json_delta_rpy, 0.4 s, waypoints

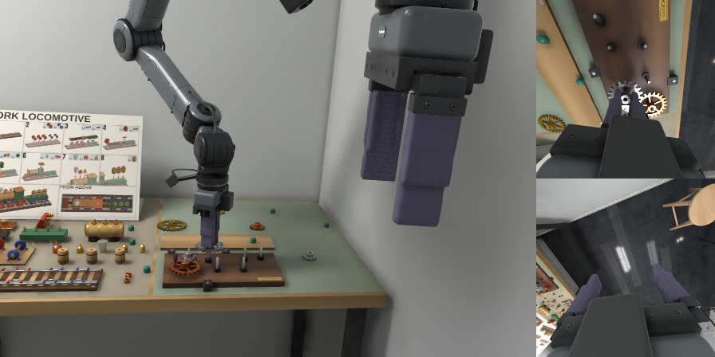R 303 -437 415, 0 0 -100, 0 -100 0, 94. L 116 230 69, 0 0 -100, -25 -97 0, 17. Base. Camera 192 -791 514, 4 96 -28, 100 -2 7

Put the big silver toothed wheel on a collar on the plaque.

{"right": {"position": {"x": -0.1, "y": 0.1, "z": 0.0}}, "left": {"position": {"x": -0.4, "y": 0.0, "z": -19.2}, "rotation": {"roll": 0.0, "pitch": 0.0, "yaw": 0.1}, "grip": 0.00}}
